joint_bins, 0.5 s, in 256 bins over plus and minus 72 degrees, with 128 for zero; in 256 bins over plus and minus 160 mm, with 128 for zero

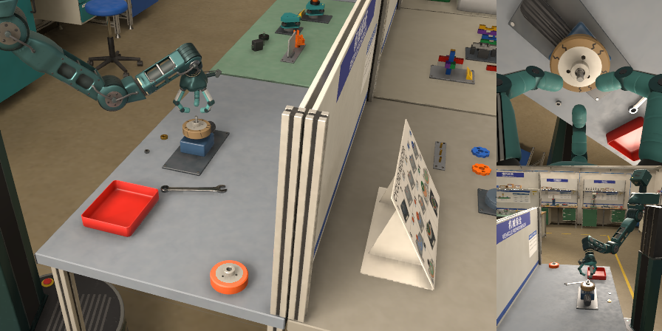R joints -23 40 76 36 -94 124, 545 271 162, 3 2 -100, -3 -100 -2, 42, tips 0 -29 137, 25 15 136, -25 14 137. Torso joints 762. Base. Camera 714 -1416 1059, 1 83 -55, 100 0 2

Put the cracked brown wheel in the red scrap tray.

128 127 111 128 141 118 70 128 130 128 128 128 128 129 127 128 128 128 128 128
